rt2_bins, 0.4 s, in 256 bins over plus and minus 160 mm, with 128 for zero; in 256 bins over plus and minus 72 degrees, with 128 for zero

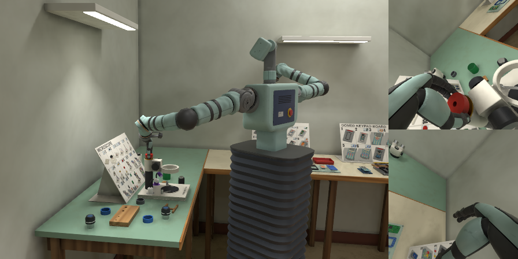R 304 -475 482, 0 0 -100, 100 7 0, 81, tips 13 -10 103, 18 89 104, 3 90 105. L 426 449 201, 1 0 -100, -71 71 0, 35, tips 15 -16 105, 19 -64 105, 4 -63 105. Base. Camera -843 1513 631, 66 -73 -17, -74 -67 2

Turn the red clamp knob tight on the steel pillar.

0 127 127 128 128 128 128 0 128 128 128 128 128 128 128 128 128 128 127 128 128 128 133 146 125 129 128 129 131 128 129 127 128 128 128 128
